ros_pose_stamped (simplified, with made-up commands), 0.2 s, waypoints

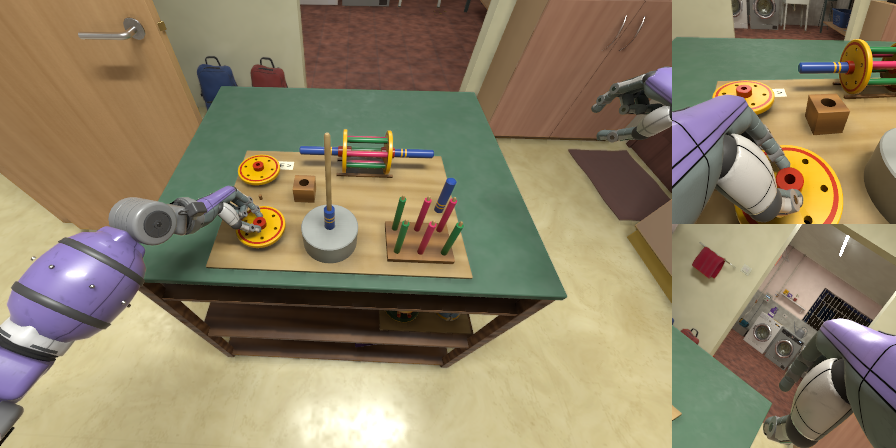R 597 -411 274, 55 15 -82, 79 21 57, 17, tips 15 24 124, 15 69 125, 6 44 74, -10 40 66. L 529 196 51, 7 -59 -80, -99 -11 -1, 12, tips 15 -27 124, 15 -64 125, 7 -44 72, -10 -40 63. Base. Head 3 53. Camera 159 4 549, 60 3 -80, 5 -100 0
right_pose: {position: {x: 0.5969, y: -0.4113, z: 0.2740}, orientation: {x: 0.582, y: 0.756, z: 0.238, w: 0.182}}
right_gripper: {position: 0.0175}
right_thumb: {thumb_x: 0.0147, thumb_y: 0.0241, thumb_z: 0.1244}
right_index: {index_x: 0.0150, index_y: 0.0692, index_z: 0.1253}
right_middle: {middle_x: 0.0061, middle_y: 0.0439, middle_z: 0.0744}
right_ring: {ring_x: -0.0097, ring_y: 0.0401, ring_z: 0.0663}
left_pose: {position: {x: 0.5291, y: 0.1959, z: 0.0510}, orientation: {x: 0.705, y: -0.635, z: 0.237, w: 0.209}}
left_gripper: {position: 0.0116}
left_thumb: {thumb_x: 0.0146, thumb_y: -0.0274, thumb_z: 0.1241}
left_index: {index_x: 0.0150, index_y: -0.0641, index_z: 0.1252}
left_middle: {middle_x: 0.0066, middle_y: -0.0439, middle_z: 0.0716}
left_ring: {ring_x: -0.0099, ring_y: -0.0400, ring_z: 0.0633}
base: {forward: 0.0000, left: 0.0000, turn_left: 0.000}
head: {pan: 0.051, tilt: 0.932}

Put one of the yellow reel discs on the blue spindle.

right_pose: {position: {x: 0.5967, y: -0.4114, z: 0.2743}, orientation: {x: 0.582, y: 0.756, z: 0.238, w: 0.182}}
right_gripper: {position: 0.0178}
right_thumb: {thumb_x: 0.0145, thumb_y: 0.0238, thumb_z: 0.1245}
right_index: {index_x: 0.0148, index_y: 0.0695, index_z: 0.1253}
right_middle: {middle_x: 0.0060, middle_y: 0.0439, middle_z: 0.0737}
right_ring: {ring_x: -0.0097, ring_y: 0.0401, ring_z: 0.0665}
left_pose: {position: {x: 0.5284, y: 0.1938, z: 0.0840}, orientation: {x: 0.710, y: -0.628, z: 0.241, w: 0.210}}
left_gripper: {position: 0.0000}
left_thumb: {thumb_x: 0.0161, thumb_y: -0.0414, thumb_z: 0.1204}
left_index: {index_x: 0.0173, index_y: -0.0488, index_z: 0.1206}
left_middle: {middle_x: 0.0066, middle_y: -0.0439, middle_z: 0.0692}
left_ring: {ring_x: -0.0099, ring_y: -0.0400, ring_z: 0.0609}
base: {forward: 0.0000, left: 0.0001, turn_left: 0.000}
